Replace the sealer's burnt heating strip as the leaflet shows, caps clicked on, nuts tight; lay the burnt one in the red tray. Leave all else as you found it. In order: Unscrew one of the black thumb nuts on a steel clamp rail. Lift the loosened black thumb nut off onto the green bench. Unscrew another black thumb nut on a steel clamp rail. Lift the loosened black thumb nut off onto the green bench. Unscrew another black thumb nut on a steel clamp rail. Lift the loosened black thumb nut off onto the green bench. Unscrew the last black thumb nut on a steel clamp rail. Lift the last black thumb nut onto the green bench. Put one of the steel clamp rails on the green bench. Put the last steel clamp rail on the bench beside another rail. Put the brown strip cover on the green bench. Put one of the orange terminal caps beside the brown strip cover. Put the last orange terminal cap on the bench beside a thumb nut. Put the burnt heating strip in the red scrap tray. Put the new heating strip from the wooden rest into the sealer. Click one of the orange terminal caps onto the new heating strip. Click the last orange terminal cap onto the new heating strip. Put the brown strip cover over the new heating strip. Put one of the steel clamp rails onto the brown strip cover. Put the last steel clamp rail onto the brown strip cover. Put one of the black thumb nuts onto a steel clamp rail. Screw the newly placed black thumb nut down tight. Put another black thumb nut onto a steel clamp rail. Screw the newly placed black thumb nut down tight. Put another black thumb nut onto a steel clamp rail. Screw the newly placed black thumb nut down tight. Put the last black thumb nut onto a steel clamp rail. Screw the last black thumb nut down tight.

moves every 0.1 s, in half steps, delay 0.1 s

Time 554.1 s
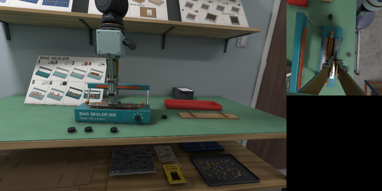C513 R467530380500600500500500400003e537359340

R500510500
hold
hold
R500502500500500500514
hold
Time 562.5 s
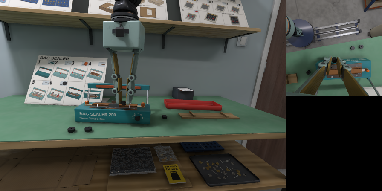C513 R480524369499600499401499512022e548350332

R512492537502426499500
R512498537500426500500
R509508532500428500500
R509516526502432501500
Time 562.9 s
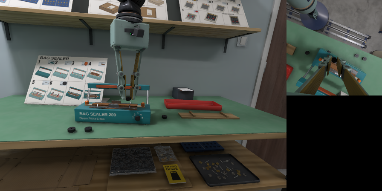C513 R482522377500600499410499457022e550350335

R504520514502458499500
R503518505502486499500
R500510500
hold
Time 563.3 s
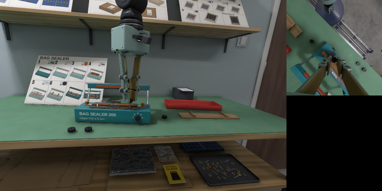C513 R483526380500600500428500430022e548352339

hold
R500502500
hold
R499504502
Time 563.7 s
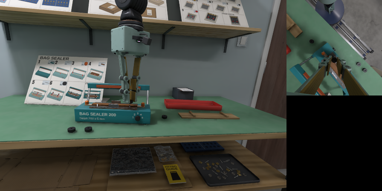C513 R484527380500600500428500430022e548352338

R500506500
R500508500
R500508500
R500508500
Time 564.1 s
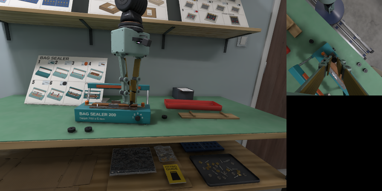C513 R484528380500600500428500431022e547353339

R500510500
R500510500
R500510500
R500506500
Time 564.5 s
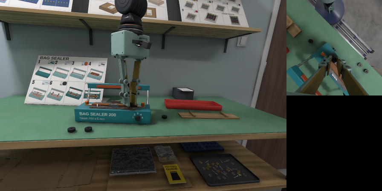C513 R484530380500600500428500431022e546354340

R500500500
hold
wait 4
R500500500500532500500
R500500500500566500500
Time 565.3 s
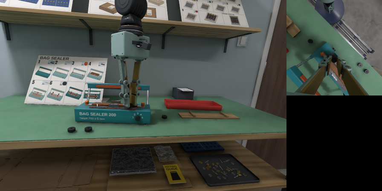C513 R484530380500600500428500431022e545354340

R500500500500580500500
R500500500500578500500
R500500500500578500500
R500500500500580500500
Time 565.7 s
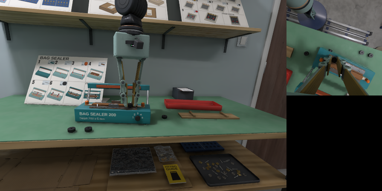C513 R484530380500600500403500478022e545354340

R500500500500580500500
R500500500500578500500
R500500500500578500500
R500500500500580500500
